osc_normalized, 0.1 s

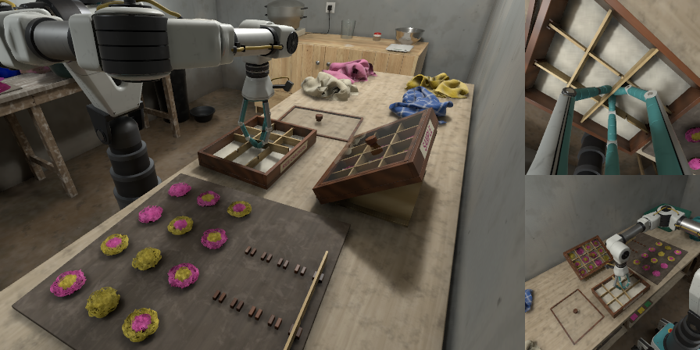R 407 179 36, 0 2 -100, 15 -99 -2, 0, tips 0 -8 199, 1 4 198, -6 3 199. Base. Camera 878 -474 472, -48 68 -56, 82 57 -1

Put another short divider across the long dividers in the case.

[0.000, 0.000, -0.012, 0.000, 0.000, 0.000, 0.79, 0.000, 0.000, 0.000, 0.000, 0.000, 0.000, 0.000, 0.000, 0.000, 0.000, 0.000, 0.000]
